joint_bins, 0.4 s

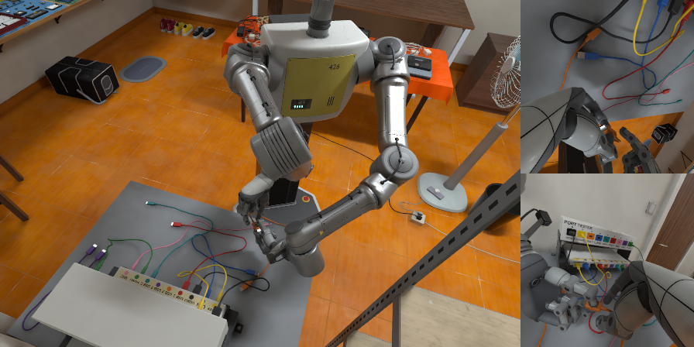R joints 98 21 -134 134 -118 96 38, 397 -254 116, 40 -11 -91, 30 -92 24, 12, tips 15 31 134, 16 70 136, 7 47 79, -11 43 71. L joints 74 0 -79 59 128 -77 75, 414 -246 109, -95 -32 0, -5 13 99, 0, tips 18 -41 122, 20 -61 123, 7 -48 70, -11 -46 62. Torso joints 771. Base. Camera 879 -369 923, -63 17 -76, 21 98 4

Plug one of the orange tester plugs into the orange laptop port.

129 128 128 128 128 128 128 25 128 129 128 128 127 128 127 128 129 128 128 128 128 128 128 128 128 128 128 0 128 128 128 128 128 128 128 127 127 128 127 126 128 128 128 128
